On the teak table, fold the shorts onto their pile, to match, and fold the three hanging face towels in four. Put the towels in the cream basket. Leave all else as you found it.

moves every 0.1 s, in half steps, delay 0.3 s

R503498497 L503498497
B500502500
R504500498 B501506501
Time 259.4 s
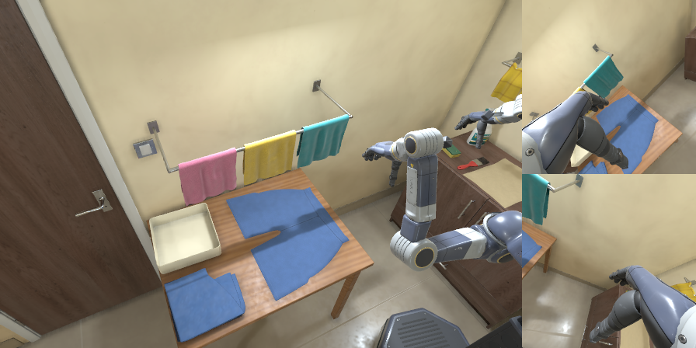C546 R699690485500600500480500598096t515488623i521606624m504606625r487607622l472604602e772678466 L595675425500600500520500402096t515512623i521394624m504394625r487393622l472396602e603689361

B502511503
B502517504
B502523505
B503529507
B504533508
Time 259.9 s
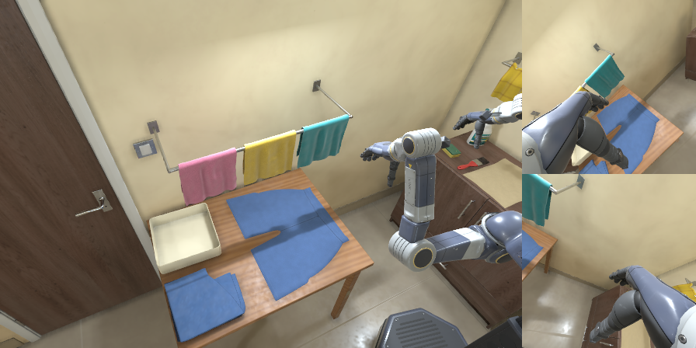C546 R696690485500600500479500598096t515488623i521606624m504606625r487607622l472604602e769678466 L592674424500600500521500402096t515512623i521394624m504394625r487393622l472396602e600689360

R498498496 B505538509
B505542510
B505547511
B506550511
B506553512
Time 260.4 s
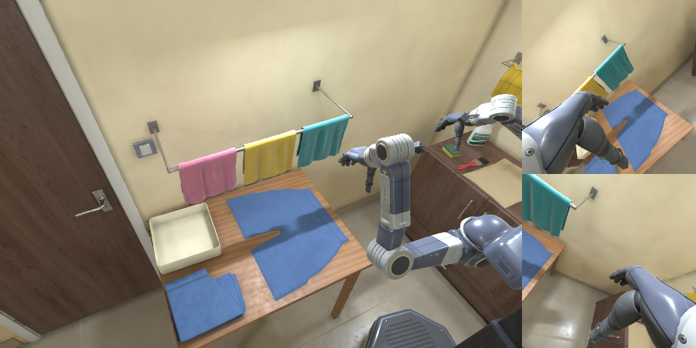C546 R674690482500600500477500597096t515488623i521606624m504606625r487607622l472604602e750678466 L572675418500600500524500403096t515512623i521394624m504394625r487393622l472396602e584689355

B506556513
B506558514
B507560514
B507561514
B507562514
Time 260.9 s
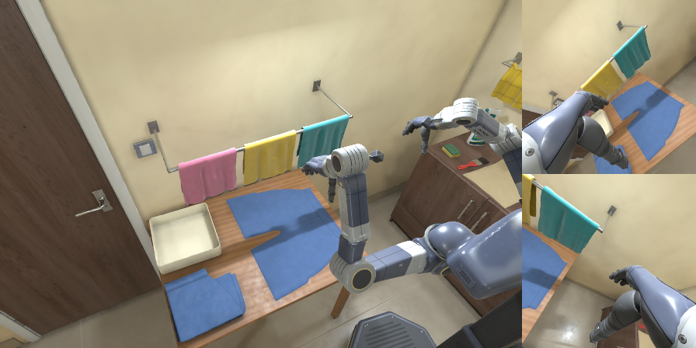C546 R640690476500600500472500596096t515488623i521606624m504606625r487607622l472604602e718677464 L541675408500600500528500404096t515512623i521394624m504394625r487393622l472396602e557689346

B507561515
B507561515
B507560514
B507559513
B506556513
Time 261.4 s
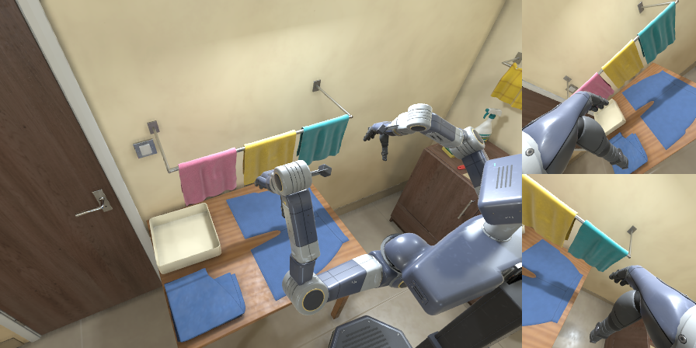C546 R600690468500600500467500594096t515488623i521606624m504606625r487607622l472604602e679677460 L505675394501600500533500406096t515512623i521394624m504394625r487393622l472396602e525689333

L506498500 B506553513
B506550512
B505547511
B505543510
B505538509
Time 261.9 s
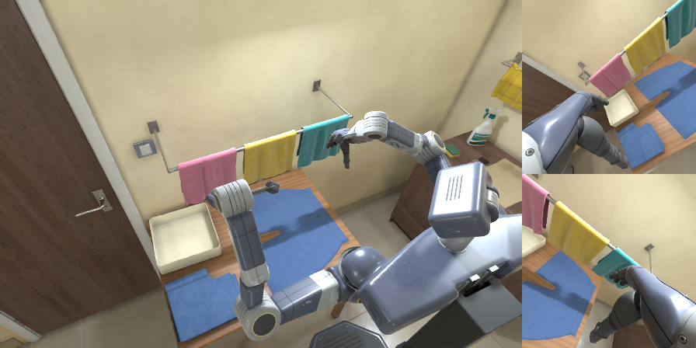C546 R564690458500600500462500593096t515488623i521606624m504606625r487607622l472604602e643678454 L473675380501600500538500407096t515512623i521394624m504394625r487393622l472396602e496689320

B504534508
B503529506
B503523505
B502518504
B501512503
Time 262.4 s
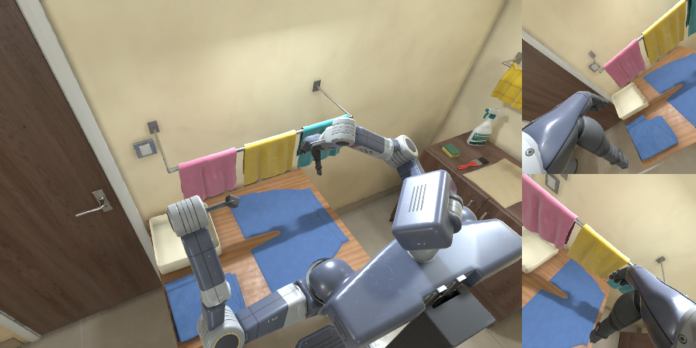C546 R540690450500600500459500591096t515488623i521606624m504606625r487607622l472604602e618678448 L451675369501600500541500409096t515512623i521394624m504394625r487393622l472396602e475689309

B501506501
hold
hold
hold
hold
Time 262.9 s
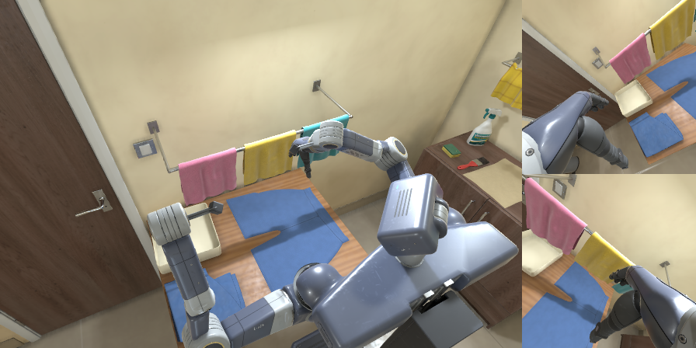C546 R532690447500600500458500591096t515488623i521606624m504606625r487607622l472604602e608678446 L444675365501600500542500409096t515512623i521394624m504394625r487393622l472396602e467689305

hold
hold
R504504498 L504504498
R506516500e500518500 L507514501e499516501
R507528501e499530499 L506524500e500528503
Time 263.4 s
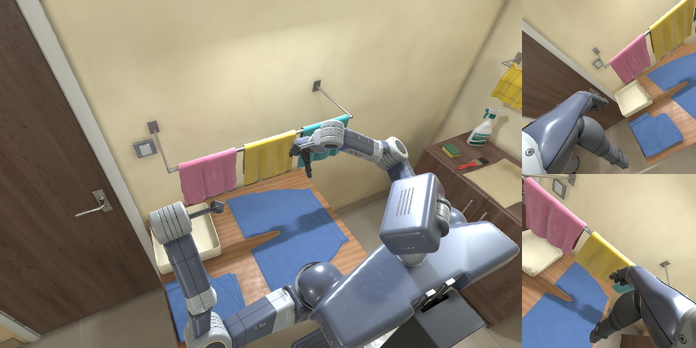C546 R532690447500600500458500591096t515488623i521606624m504606625r487607622l472604602e608677446 L445675365501600500542500409096t515512623i521394624m504394625r487393622l472396602e467689305

R506536500e499540499 L504534498e500538503
R504542498e497544500 L504544498e499546501
R503552497e500550503 L504554498e499554499
R501552499e500548503 L503550497e499550499
R503542500e499542501 L503540497e499542501
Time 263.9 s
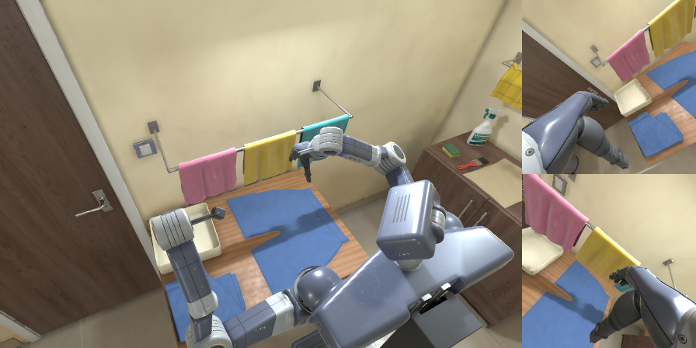C546 R533697448500600500458500591096t515488623i521606624m504606625r487607622l472604602e608683446 L445682365500600500542500409096t515512623i521394624m504394625r487393622l472396602e467695305

R504534498e499536499 L504532498e500536503
R506538497e499542499 L506538500e500540503
R504542498e497546500 L504542498e499544501
R504540498e497542500 L503540500e499542501
R503536497e499536499 L503536500e500538503
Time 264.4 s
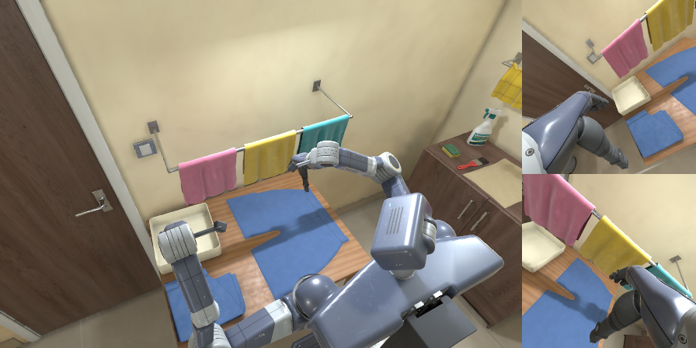C546 R532709448500600500458500591096t515488623i521606624m504606625r487607622l472604602e608695447 L445694365500600500542500409096t515512623i521394624m504394625r487393622l472396602e467707305

R504538498e499538499 L504538498e500540503
R504540498e499542499 L504538498e499540501
R504542498e497544500 L504542498e499544501
R503540500e497542500 L504540498e499542501
R503536500e499538499 L504536498e499538501
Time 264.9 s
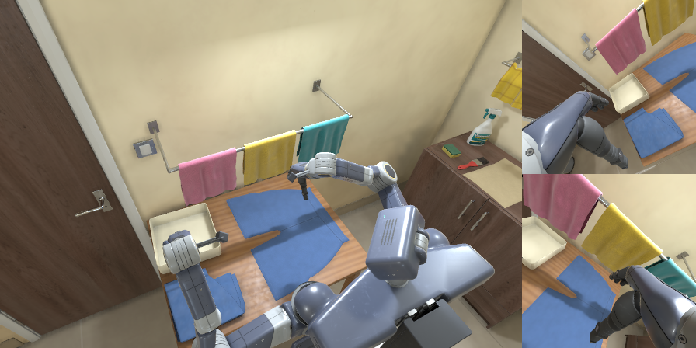C546 R532721447500600500458500591096t515488623i521606624m504606625r487607622l472604602e608707446 L445706365500600500542500409096t515512623i521394624m504394625r487393622l472396602e467719305

R504538498e499540499 L504536498e499538501
R504540498e499540499 L503538497e499540501
R504538498e499540499 L503538497e499540501
R503532500e497536497 L503532500e500534503
R501524499e496530496 L503524500e502526504
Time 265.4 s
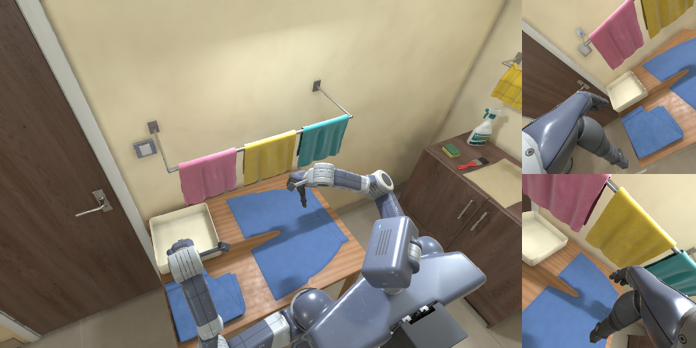C546 R533732447500600500458500591096t515488623i521606624m504606625r487607622l472604602e608718447 L445717365500600500542500409096t515512623i521394624m504394625r487393622l472396602e467730305

R503512497 L504512498
L504502498
hold
hold
hold
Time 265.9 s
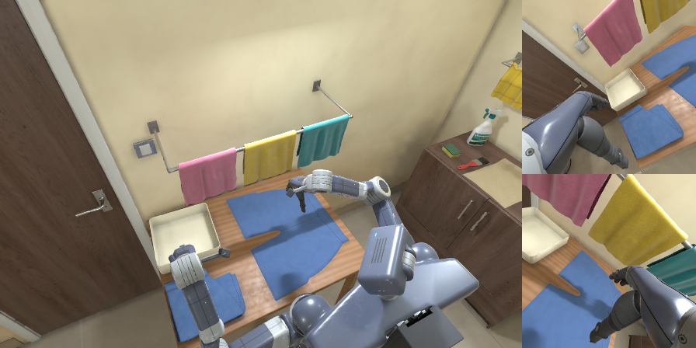C546 R532738447500600500458500591096t515488623i521606624m504606625r487607622l472604602e608726446 L445723365501600500542500409096t515512623i521394624m504394625r487393622l472396602e467738305

R506504503t500504501i500496501m500496500r500496500l500497502 L507504504t500496501i500504501m500504500r500504500l500503502
R511508505t500512501i500488501m500488500r500488500l500491505 L513512510t500489501i500512501m500512500r500512500l500509505e504504490
R520516508501500501500i500486501m500488500r500488500 L520522519501500501500t500489501i500514501m500512500r500512500e508506480
R526524511t500512500i500489500m500488500r500489500l501491504 L528530526t500488500i500511500m500512500r500512500l501509504e511510474
R534532516501500501500t500512500i500489500m500488500r500488500l501490503e540520516 L535544539504500501500t500488500i500511500m500512500r500512500l501510503e507518481
R540540522504500501500t500505500i500498500m500499500r500493500l500494502e557512515 L540554548504500501500t500496500i500501500m500501500r500507500l501506502e498530493
